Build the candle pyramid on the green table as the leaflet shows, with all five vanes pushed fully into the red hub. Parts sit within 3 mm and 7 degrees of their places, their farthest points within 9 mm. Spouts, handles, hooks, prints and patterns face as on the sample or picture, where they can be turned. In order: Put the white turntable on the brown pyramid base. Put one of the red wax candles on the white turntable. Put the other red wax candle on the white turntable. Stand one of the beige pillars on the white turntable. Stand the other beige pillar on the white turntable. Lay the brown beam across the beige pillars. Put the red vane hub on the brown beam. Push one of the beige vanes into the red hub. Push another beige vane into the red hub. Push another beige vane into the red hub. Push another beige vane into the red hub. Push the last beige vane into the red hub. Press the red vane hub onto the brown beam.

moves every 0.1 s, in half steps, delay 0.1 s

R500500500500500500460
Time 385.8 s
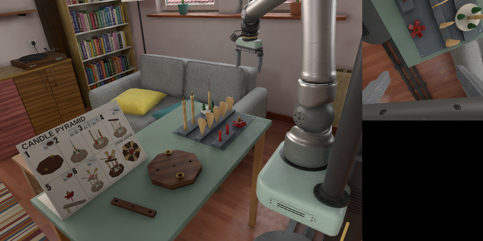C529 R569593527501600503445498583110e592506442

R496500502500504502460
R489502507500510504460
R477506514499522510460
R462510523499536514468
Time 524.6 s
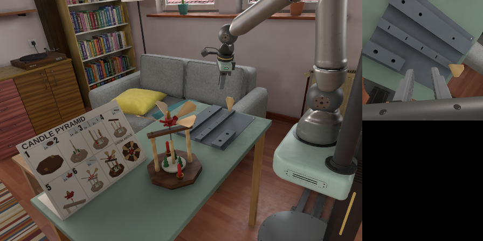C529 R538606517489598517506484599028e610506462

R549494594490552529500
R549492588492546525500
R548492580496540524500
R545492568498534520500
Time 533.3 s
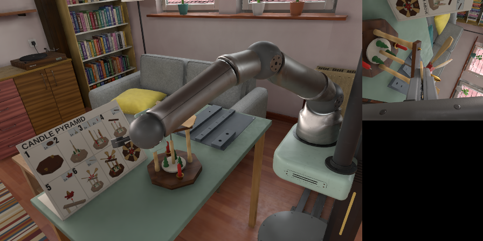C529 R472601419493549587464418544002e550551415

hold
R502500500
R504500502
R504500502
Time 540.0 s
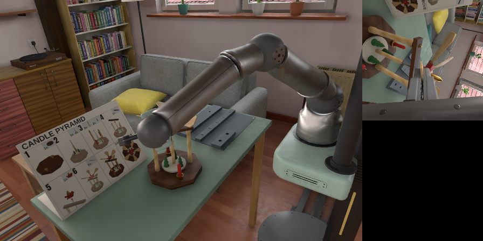C529 R474602423492548587466416543002e552546417

hold
hold
hold
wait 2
R501494490
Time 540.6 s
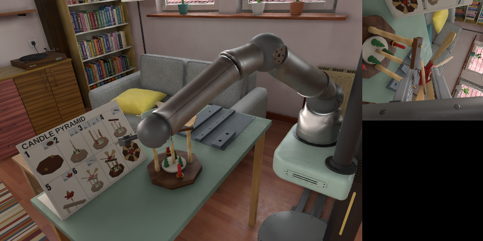C529 R475602423492548587466416543028e552546417

R502488478
R505478458
R508470448496500502500
R517466459485500507500
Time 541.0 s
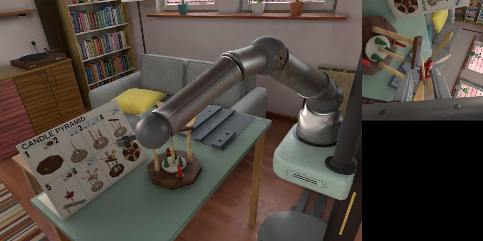C529 R475599416492548587466416543028e553547415

R527468484473502510500
R537468511461502515500
R540476527450502518503
R533482541446502520500
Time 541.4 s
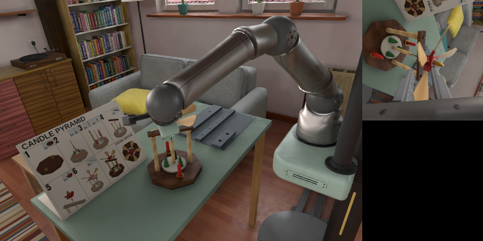C529 R482592415487566574474426562028e560536420

R520492548448502520500
R512500555448502520500
R505504561446502520500
R503504560446500520500
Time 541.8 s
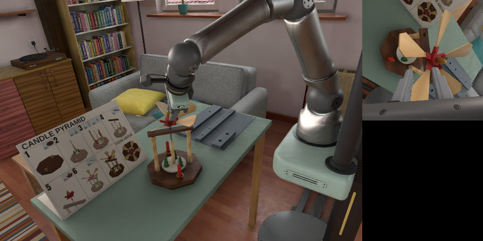C529 R486591426476587543485453587031e576518439

R501504558446500520500
R501502556450500520500
R500502550457502517500
R499500536469502512500
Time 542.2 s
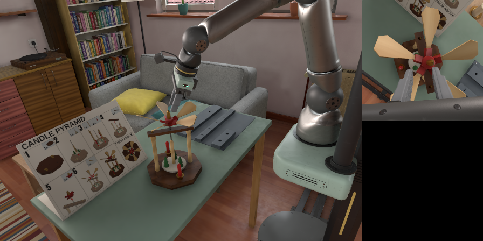C529 R486592439462592508490487599031e591510452

R498500522481500509500
R499500510490500505500
hold
hold
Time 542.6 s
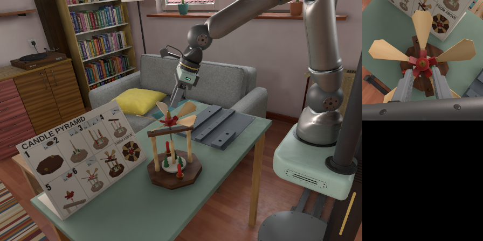C529 R486592443457590496491500600031e596508456

hold
R494514500
R486530497500498498500
R478544496
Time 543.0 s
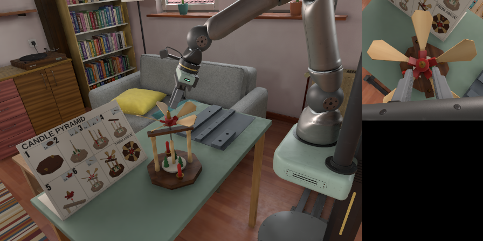C529 R485594443457590496491500600031e595508456

R476546496
R484536499
R492520499
R496508500
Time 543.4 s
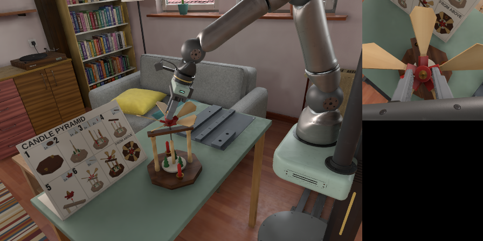C529 R481602442458591496490500599031e587511457

hold
hold
R500500500502500500469
R500500500
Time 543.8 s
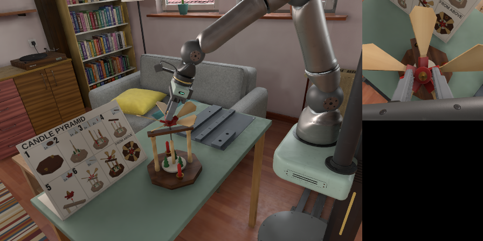C529 R481603442458591496490500599030e587511457

hold
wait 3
R500498498
R498496498500504498500
R498496498500516500500
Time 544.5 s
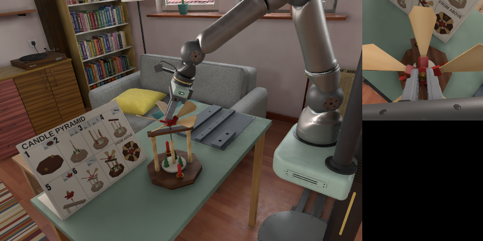C529 R481603442458591496490499599012e587511456

R498498500500524500500
R500500500502518500500
R500502502502508500500
hold
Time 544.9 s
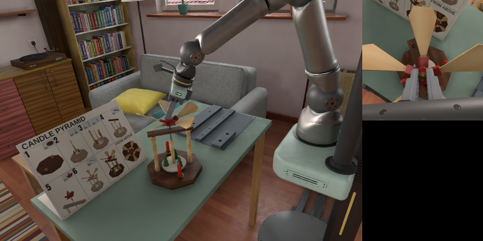C529 R481603442459591502503499600012e586511454

R500500500
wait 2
R500502500
R500504500498496500500
R500506498498484500500
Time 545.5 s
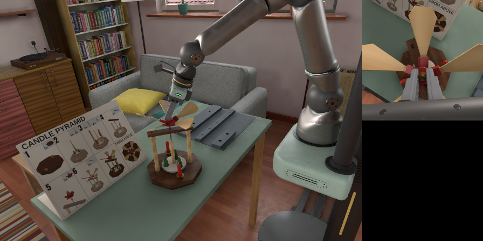C529 R481603442458591503504498600012e586511454

R500504498500476500500
R500502500500480500500
R500500500500490500500
hold
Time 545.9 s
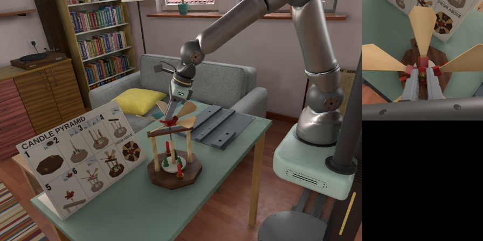C529 R481603442458591497491499600012e586511456

R500500500500498500519
R500500500
hold
hold
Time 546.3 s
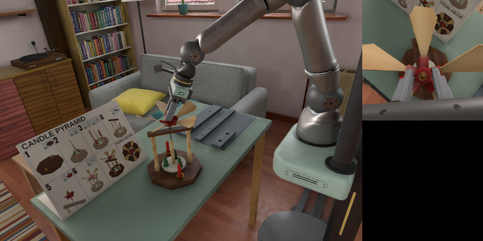C529 R481603442458591496489499599031e586511456

hold
hold
R506490500
R512476501
R520456502
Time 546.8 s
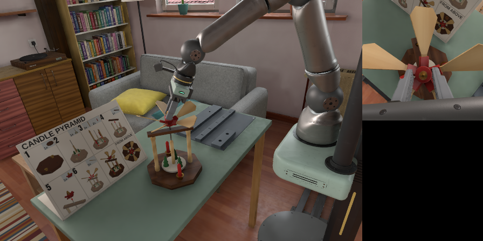C529 R482601442458591496489499599031e587511456

R526440504
R522432502
R512438501
R504464500
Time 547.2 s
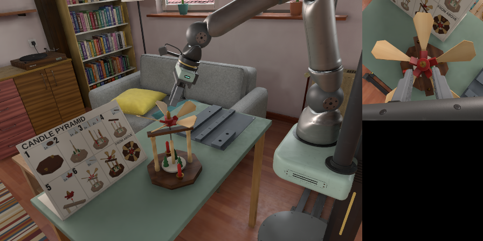C529 R486588442458591496489499599031e595508456

hold
hold
hold
hold
B500491500
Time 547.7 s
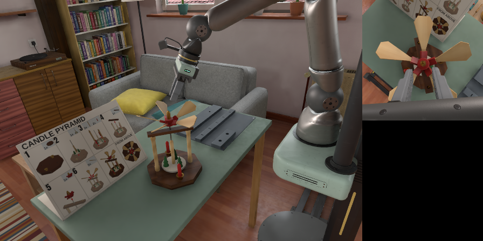C529 R486586442458591496489499599031e597508456

B500475500
B500460500
B501453501
B501454501
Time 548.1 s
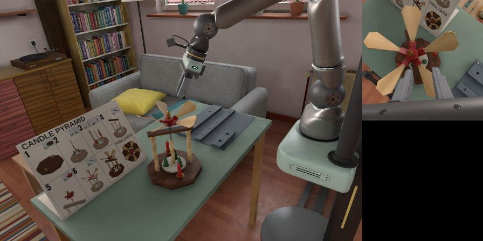C529 R494586452458591496489499599031e603508464

R500500500 B500464500
B500480500
hold
hold
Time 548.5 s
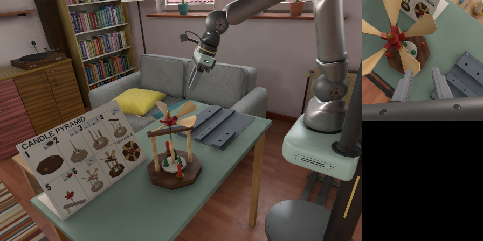C529 R502585463458591496488499599031e613508476

hold
hold
hold
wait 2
Re499500508
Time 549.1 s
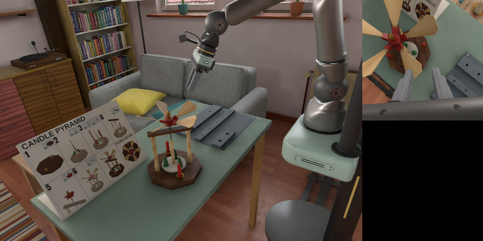C529 R502586462458591496488499599031e612508476

hold
Re499500516
hold
Re497502516
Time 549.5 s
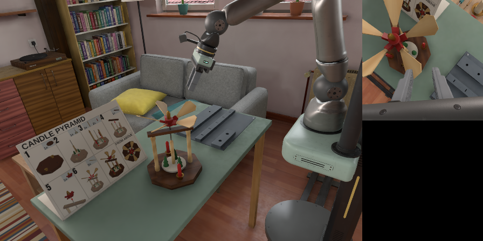C529 R502586462458591496488499599031e612508478

Re496502520
hold
R500500500500500500503e497502516
R504508496500498504500e505500512
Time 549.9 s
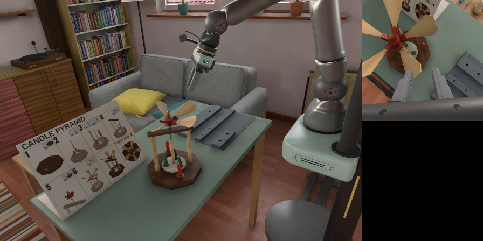C529 R502585462458591496489499599031e612508481

R508518499497498510500
R519532489496496522500
R527550486495494532500
R531556484493492538500
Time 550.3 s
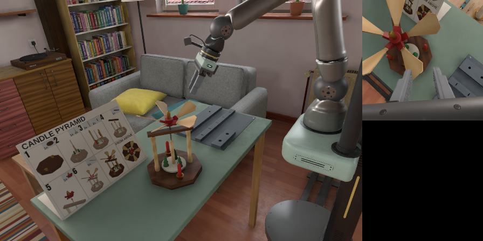C529 R504590461451587494487499599034e616507481

R531556484493490538500
R524554480493490538500
R509554467493492542500
R495550457493492542500e432516543
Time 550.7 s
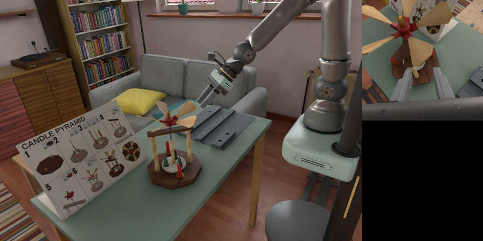C529 R510602457429569486480499598034e622506478

R489538459495494532500e422522544
R488520475496496522500e437520531
R493508483
hold
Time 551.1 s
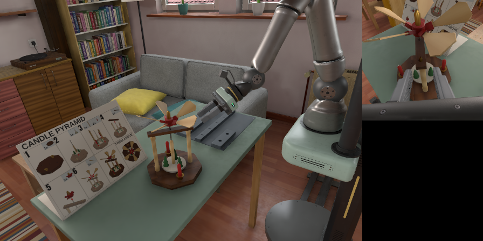C529 R509611449415550480476498597034e608510486

hold
R492504499
R482508497498500502500
R468516493498498502500
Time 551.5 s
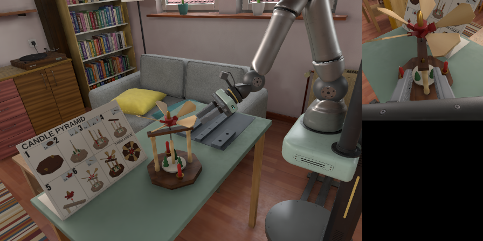C529 R508611449415549480476498597034e605510487

R458522493498496502500
R456524492496498502500
R463522491498498502500
R473514492
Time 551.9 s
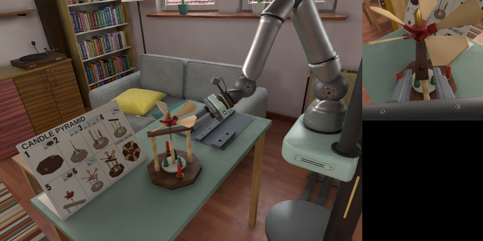C529 R500615447415547477474500597034e594516492

R482508497
hold
hold
R500498500500500500466
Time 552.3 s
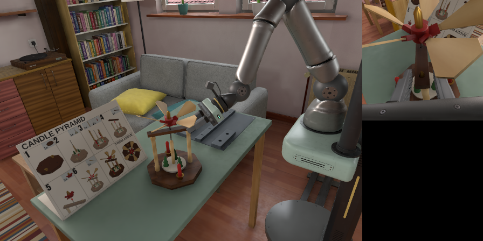C529 R496618446415547477473499596034e589519493

hold
R500500500
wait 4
R500502500
R500504502500498498500
R500508504500496498500
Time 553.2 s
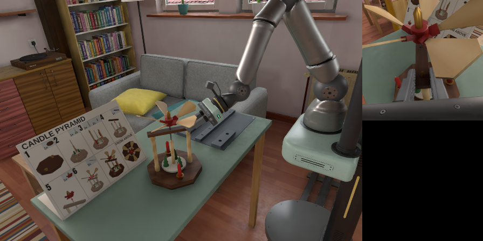C529 R496618446415546477474499596022e590518493

R498510504500494496500
R500514502500494494500
R500514502500496494500
R502514502500496494500
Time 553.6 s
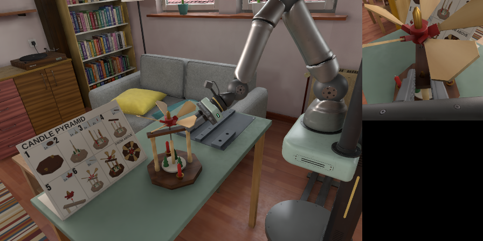C529 R495618447416547474470500595022e589519495

R502510502
R502504502
R502502500
R502500500
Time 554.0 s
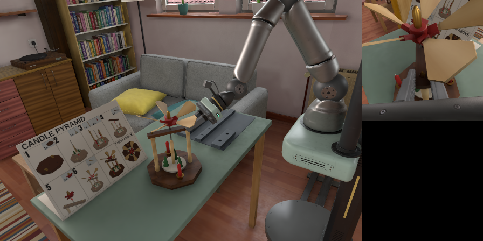C529 R495618447417548472469500595022e590519496

hold
R500500500500500498512
hold
hold
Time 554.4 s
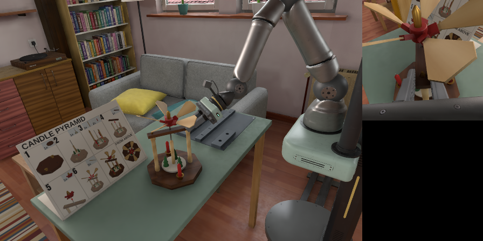C529 R495618447417549472469500595031e590519496

hold
hold
hold
R506496502
R514492505
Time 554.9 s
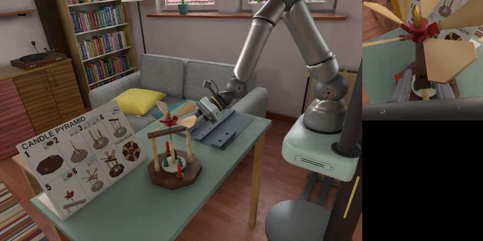C529 R495618447418550472469501595034e590519496

R525486508
R535480511
R543474515
R547470516
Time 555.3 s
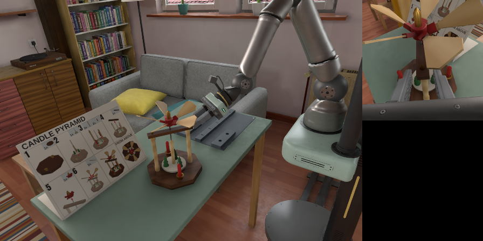C529 R502614449418549472469500595034e597515495

R553468518
R555468518500498500516
R543474515
R529482510500500500500
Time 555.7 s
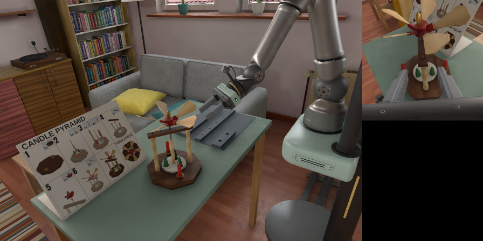C529 R513607453418549472468500595050e613509490

R516492503
hold
hold
hold
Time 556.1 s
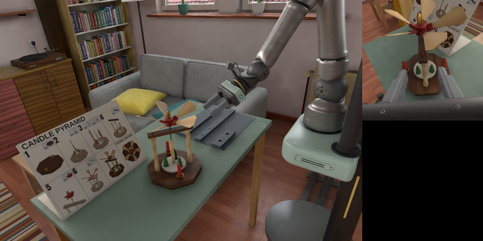C529 R516606454418549472468500595050e620507485

hold
hold
hold
hold
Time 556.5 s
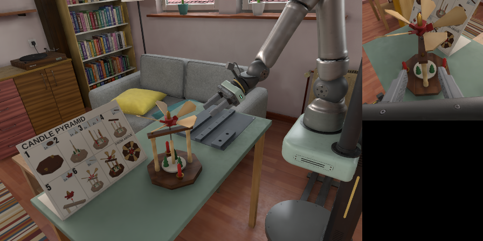C529 R516606454418549472468500595050e620507485

hold
hold
hold
hold
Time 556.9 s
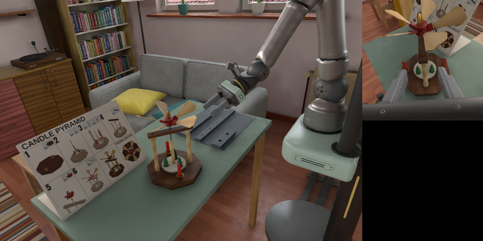C529 R516606454418549472468500595050e620507485

done
